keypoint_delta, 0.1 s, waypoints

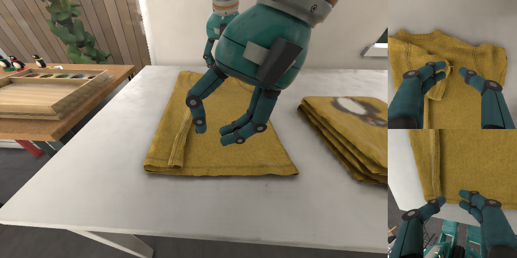R 34 144 159, -31 95 3, 95 31 -6, 24, tips 0 -21 145, 12 20 147, -12 20 146. L 91 139 472, 12 92 36, 97 -4 -22, 24, tips 0 21 145, 12 -20 146, -12 -20 146. Base. Head 3 42. Camera 212, 0 67 74, 100 0 0

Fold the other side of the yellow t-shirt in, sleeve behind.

R525492502495496496485496496t500500500i500500500m500500500 L499490497507499496497501496t500500500m500500500 B501500500
